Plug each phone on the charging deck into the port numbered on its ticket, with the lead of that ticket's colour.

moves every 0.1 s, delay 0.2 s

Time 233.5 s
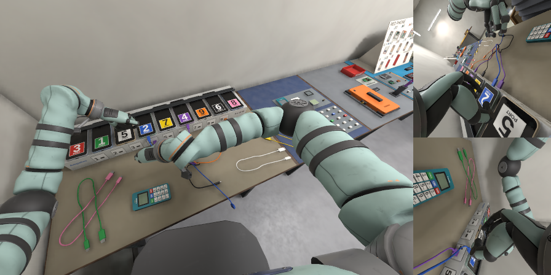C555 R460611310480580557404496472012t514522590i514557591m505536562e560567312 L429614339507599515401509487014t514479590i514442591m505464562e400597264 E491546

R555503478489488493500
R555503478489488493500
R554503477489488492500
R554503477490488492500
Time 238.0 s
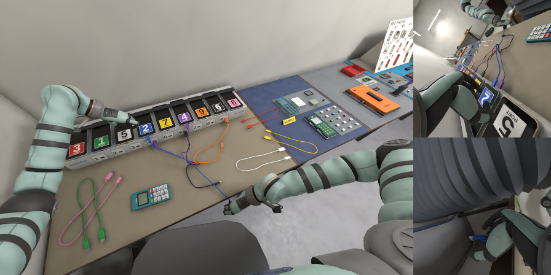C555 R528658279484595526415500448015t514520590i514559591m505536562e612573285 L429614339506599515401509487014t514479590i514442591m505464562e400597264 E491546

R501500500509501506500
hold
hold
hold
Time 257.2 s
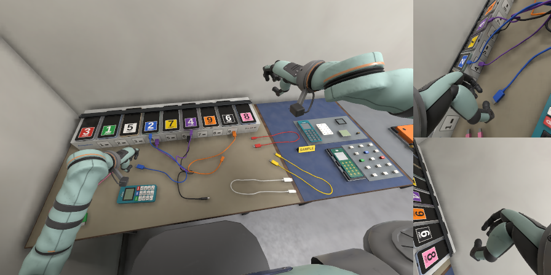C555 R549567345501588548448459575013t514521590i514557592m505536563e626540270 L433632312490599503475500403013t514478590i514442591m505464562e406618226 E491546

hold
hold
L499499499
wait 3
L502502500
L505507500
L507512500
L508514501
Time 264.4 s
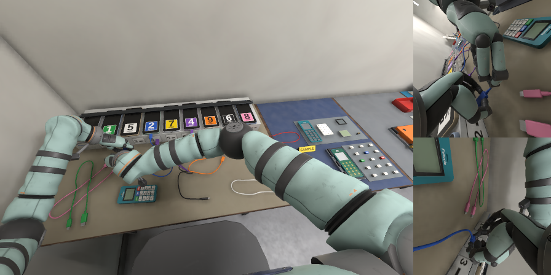C555 R424628318490569572401500486017t514518590i514560592m505536563e521575299 L420635327499599511401501486005t514473590i515448591m505463553e396603250 E491546

L496500502499502500500
L492503505497504501500
R500499500 L491503507496504501500
R500499501 L492503507497503501500
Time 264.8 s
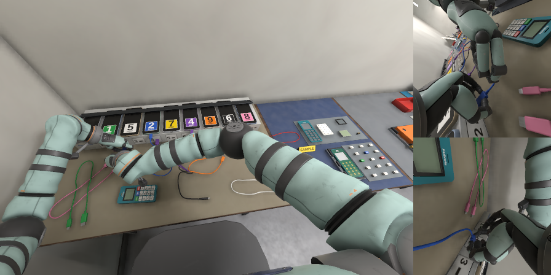C555 R424628318490569572401500486017t514518590i514560592m505536563e521575300 L419636328499600510401501488005t514473590i515448591m505463553e396603251 E491546

R499500502 L495502505498502501500
R497501503 L498502504
R497501504 L500500503t502493497m500500499
R497501505 L501499501501501501500
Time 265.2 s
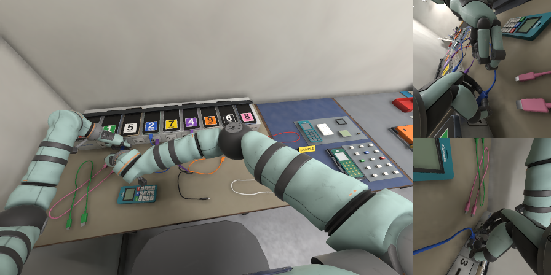C555 R423629319490569571401500486017t514518590i514560592m505536563e521575299 L416638330499600505400499492005t514473590i515448591m505463553e396600257 E491546

R496501505 L501499501501507500500
R496501504 L501499500500511500500
R497502504 L501499500500495500500
R498501504 L501498500500479500500
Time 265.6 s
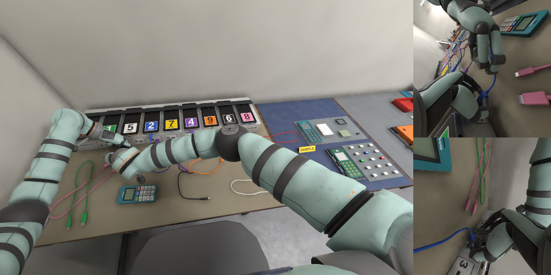C555 R421630321490569571401500486017t514518590i514560592m505536563e518575298 L415639331499600506400499499005t516473590i515448591m505463552e397599259 E491546

R498500502 L500498500500493501500
R499499501 L500498501500513500500
L501498502500510500500
L501498502500498500500
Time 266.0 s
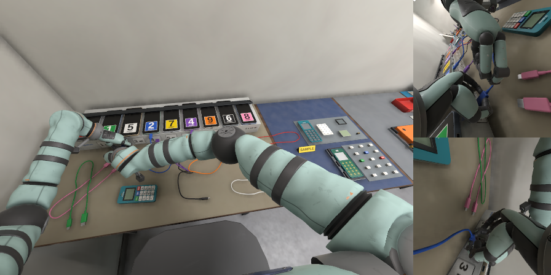C555 R420631323490569572401500486017t514518590i514560592m505536563e517575297 L415639332498600506400498491005t516473590i515448592m505463552e397600258 E491546

L500498500500495500500
hold
hold
hold
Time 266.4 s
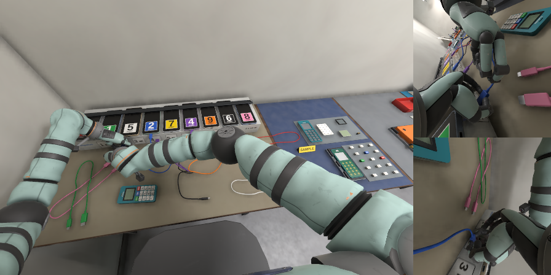C555 R420631323490569572401500486017t514518590i514560592m505536563e516575296 L415639332498600506400499492005t517473590i515448592m505463552e397599259 E491546

hold
L501498500t498493496
hold
R502498499 L501498499
R503497497 L501498498
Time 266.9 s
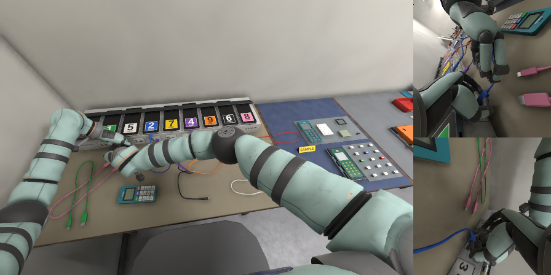C555 R420631323490569572401500486017t514518590i514560592m505536563e516575296 L415639332498600506400499492005t517473590i515448592m505463552e397599259 E491546

R505496495 L502498496
R507494493 L503497494500501500500e502504497
R508493491 L505495491500502500500
R509493490 L507494489500502500500
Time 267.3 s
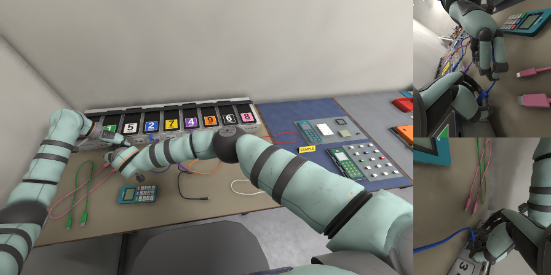C555 R421630322490569572401500486017t514518590i514560592m505536563e518575297 L415639331498600506400499492005t515473590i515448592m505463552e397599258 E491546

R508494491 L508493490500502500500
R505495494 L509493491500502500500
R503497497 L508494493500502500500
R502498498 L506496495500502500500
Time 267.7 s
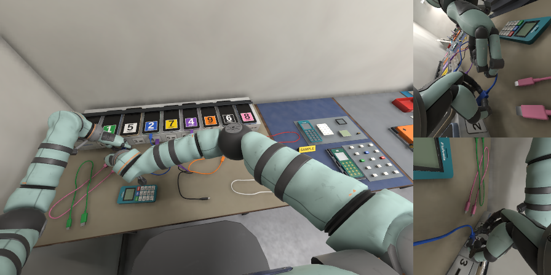C555 R424628319490569572401500486017t514518590i514560592m505536563e521575299 L418637328498600506400499494005t514472590i515448592m505463552e396600255 E491546

L504497497
hold
hold
L497500503500499500500
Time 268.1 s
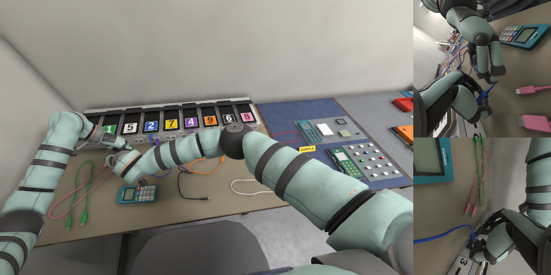C555 R424628318490569572401500486017t514518590i514560592m505536563e521575299 L420635326498600506400499497005t514472590i515448592m505463552e395601254 E491546

L493502508500497500500
R500499500 L492502510501496500500
R500499501 L492502509501496500500
R499500502 L495502507
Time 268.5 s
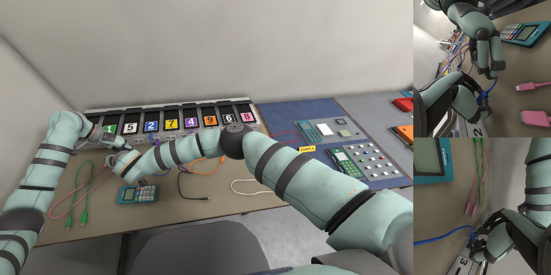C555 R424628318490569572401500486017t514518590i514560592m505536563e521575299 L418636327499600506400499495005t514472590i515448592m505463552e396600255 E491546

R498501503 L499501505
R497501504 L500500503
R496501505 L500500501
R496501505 L501500500501507500500
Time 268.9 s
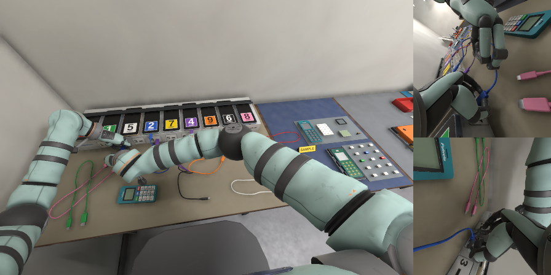C555 R423629319490569572401500486017t514518590i514560592m505536563e520575299 L416638331499600506400499491005t514472590i515448592m505463552e397600257 E491546

R496501504 L501499500501511500500
R497502504 L501498501500495500500
R498501504 L501498501500479500500
R498500502 L500498500500493500500
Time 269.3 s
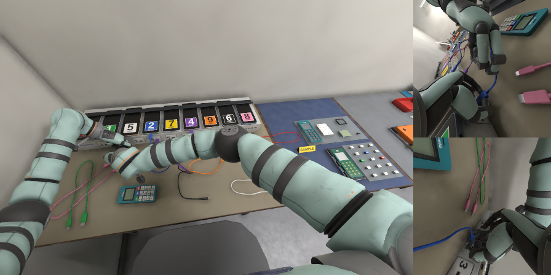C555 R421630322490569572401500486017t514518590i514560592m505536563e518575297 L416639332499600507400499500005t514472590i515448592m505463552e398599260 E491546

R499500501 L500498501500513500500
L501498502500510501500
L501498502500498501500
L501498500500495500500
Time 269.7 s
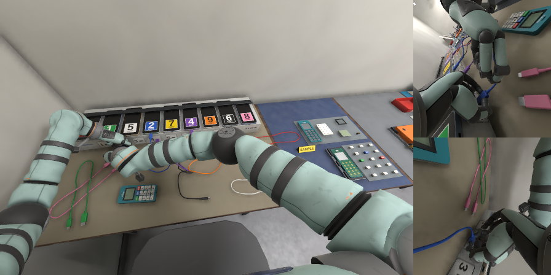C555 R420631324490569572401500486017t514518590i514560592m505536563e516575296 L416639332499600507400499493005t515472590i515448592m505463552e397599259 E491546

Lt500493498i501507496
R501498500
hold
hold
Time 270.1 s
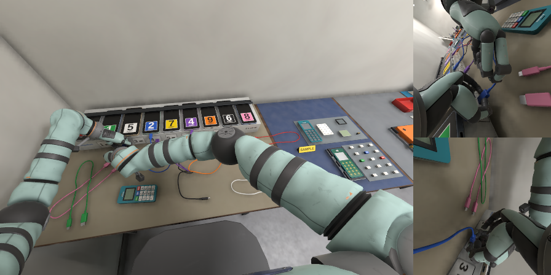C555 R420631323490569572401500486017t514518590i514560592m505536563e516575296 L415638333498600507400499491005t515472590i515448592m505463552e397599259 E491546

hold
R498503502t500503500i500497500 Lt501492496i502509495
R494508505t501508500i501492500 Lt501489495i502511494
R493510507t501512500i501488500 Li502511493
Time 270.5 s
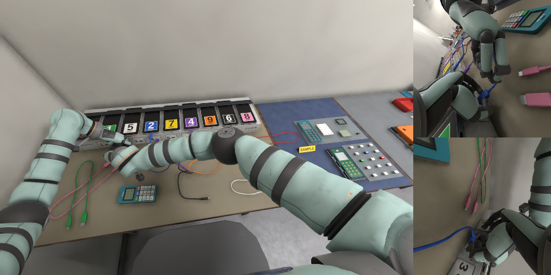C555 R420631324490569572401500486017t514518590i514560592m505536563e516575296 L416638333498600507400499491005t515472590i515448592m505463552e397599259 E491546

R493510508t500501500i500499499m500500499 Lt501488494i503512493
R496509507t500503498i500497497m500500498
R500506504t500497500i500497500m500501500 Li502512493
R502502502t500501500i500496501m500500501
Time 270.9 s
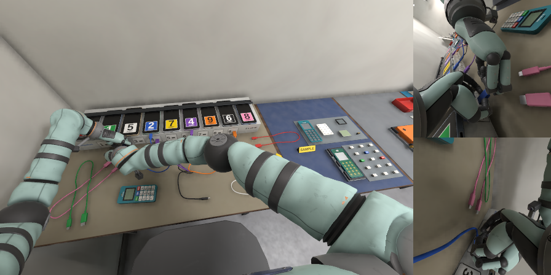C555 R416636327490569572401500486004t515527591i515552592m505536563e511577291 L416638333498600507400499491005t515472590i515448591m505463552e397599259 E491546

R502499500t500502501m500500501
Rt500503500i500498500
Rt500504500
Rt500500499
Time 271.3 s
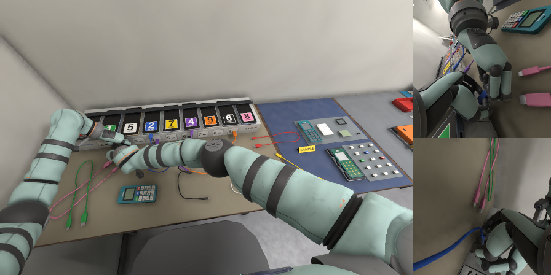C555 R416638329490569572401500486005t514526590i515550592m505537563e510577289 L416638333498600507400499491005t515473590i515448591m505463552e397599259 E491546

Rt501504498i501495498m500500499
Rt500501500i500499500m499500500
Rt500502500i500498499m500500499
Rt501506498i501494497m500500498
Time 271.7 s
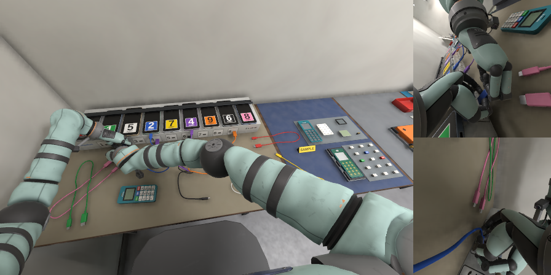C555 R416638328490569572401500486001t514529590i515548591m505536562e510577289 L416639333498600507400499491005t515472590i515448591m505463552e397599259 E491546

Rt500500501i500502501m500500501
Rm500500501
Ri499504502
hold
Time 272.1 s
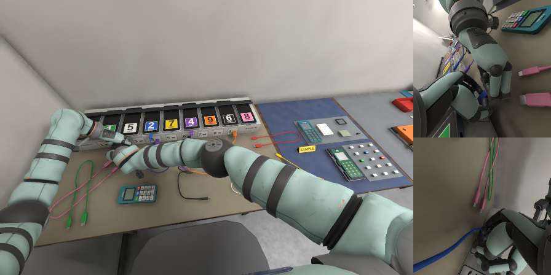C555 R416638328490569572401500486000t515531590i516546591m505536561e510577289 L416639333498600507400499491005t515473590i515448591m505463552e397599259 E491546

hold
R502497498 L501498499
R504495496 L501497497
R506493494 L503496495
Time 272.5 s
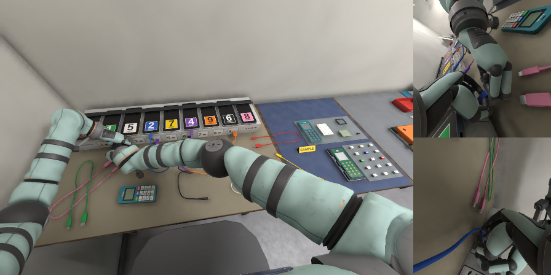C555 R416638328490569572401500486000t515530591i515549592m505536562e510577289 L416638333498600507400499491005t515473590i515448591m505463552e397599259 E491546

R508491491 L505496493
R510488489 L506495490500501500500e501504495
R511487488 L507494489500502500500
R511487488 L508493490500502500500
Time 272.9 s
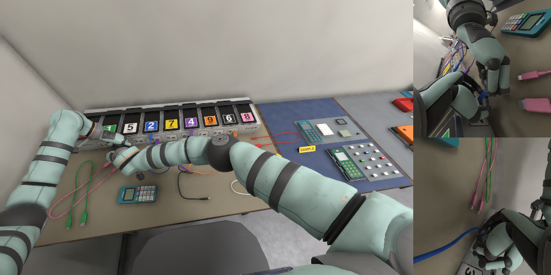C555 R418635325490569572401500486000t515530591i515549592m505536562e513577292 L417638330498600507400499491005t515473590i515448591m505463552e397600257 E491546

R510487488 L508494491499502500500
R509488490499500499500 L506495494
R508490491 L504496496500501500500
R506493493500500500500 L503497498
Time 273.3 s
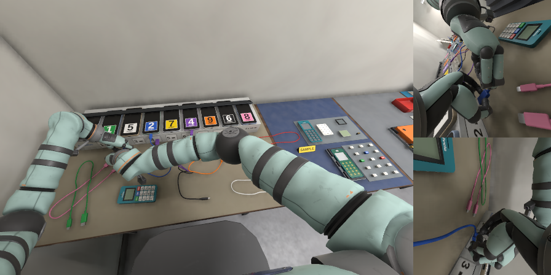C555 R422630320490569571401500486000t515530591i515549592m505536562e519577297 L419636327498600506400499494005t515473590i515448591m505463552e396601254 E491546

R504495495
R503496498
hold
R501498499
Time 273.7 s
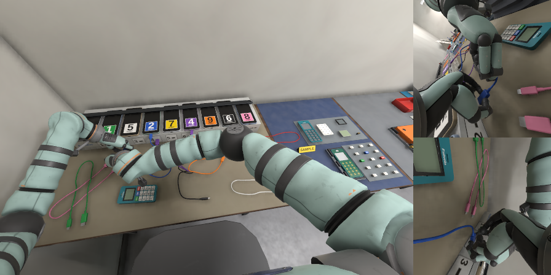C555 R424628318490570571401500486000t515530591i515549592m505536562e521576299 L420635326498600506400499495005t515473590i515448591m505463552e395601254 E491546

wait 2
R503499500 L503498500 B500500502
R505499502500501500500 L506498502500501500500 B500500505
R508498504500502500500 L508498505500502500500 B500500508
R510498506500503500500 L510498507500503500500 B500500511
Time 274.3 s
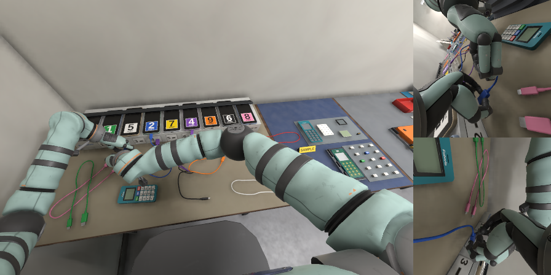C555 R425628318490570571401500486000t515530591i515549592m505536562e522576299 L421635327499600506400499495005t515473590i515448591m505463552e396601254 E491546

R512498508500503500500 L513498508500503500500 B499501514
R514498509500503500500 L515498508501503500500 B499501517
R515498509500504500500 L517498509501504500500 B499500519
R517498510500504500500 L518498510500504501500 B500500520
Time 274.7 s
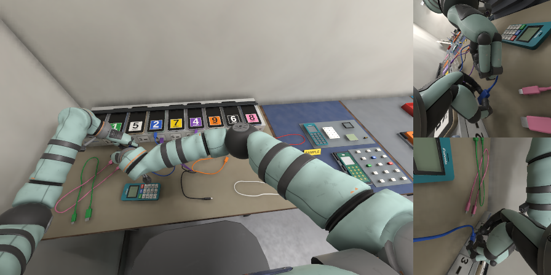C555 R429628321493570571400500490000t515530591i515549592m505536562e525577300 L425635330499600506400499499005t515473590i515448591m505463552e398600258 E491546

R519499510500504500500e512499506 L520498511500504501500 B500501521
R518499510500505500500e512499506 L520498511500504500500 B499501522
R517499510501505500500e512501505 L519498510500504500500 B499501522
R518498509501504500500 L519498508501504500500 B499501521
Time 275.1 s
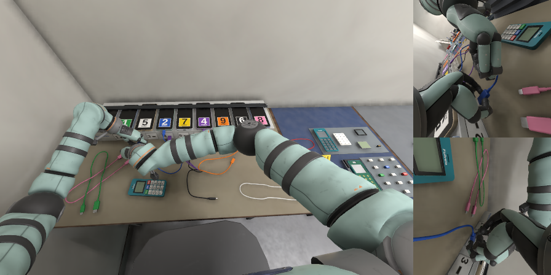C555 R436628326498570571400500496000t515530591i515549592m505536562e531577303 L433635335499600506400499505005t515473590i515448591m505463552e403599265 E491546

R518498508500504500500 L519497508501504500500 B499500520
R516498507500504500500 L518498508500504500500 B500500518
R514498506500503500500 L516498506500503500500 B500501516
R512499506500503500500 L512498505501502500500 B500501513
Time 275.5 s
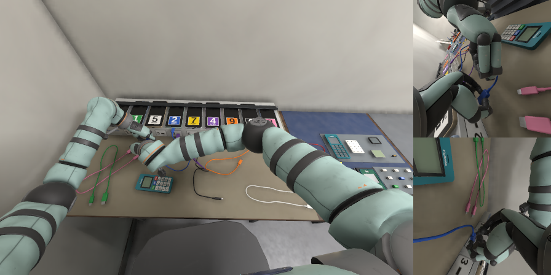C555 R444628330502570572400500503000t515530591i515549592m505536562e537578305 L441635339500600507401499512005t515473590i515448591m505463552e409598270 E491546

R509499504 L509498503501502500500 B499500511
R506498502500501500500 L507498502 B499500507
R504498500 L505498500500501500500 B500500504
R502498499
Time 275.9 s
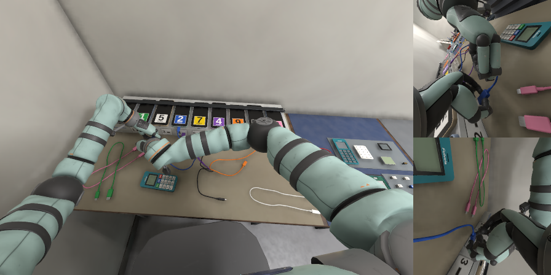C555 R449628332505570572400501506000t515530591i515549592m505536562e541578306 L446635341500600507401499515005t515473590i515448591m505463552e413597273 E491546

L501499500
hold
hold
hold
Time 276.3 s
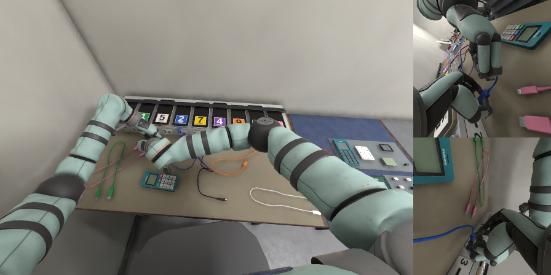C555 R449628333505570571400501507000t515530591i515549592m505536562e541578306 L447635342500600507401499516005t515473590i515448591m505463552e413596274 E491546

L498500504502498499500
L495502510503497498500
R501499500 L493502512504497497500
R500500502 L493502511504496498500
R499500503 L497501508
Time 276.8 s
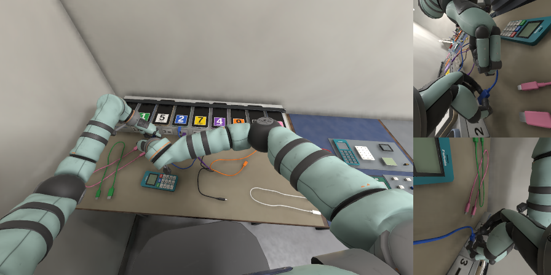C555 R449628333505570571400500507000t515530591i515549592m505536562e541578306 L445636344502600509401500513005t515472590i515448591m505463552e413596274 E491546

R498500503 L500501505t499488494
R498501505 L501501503
R498501506 L501500502500501500500
R498501506 L501499501500508500500
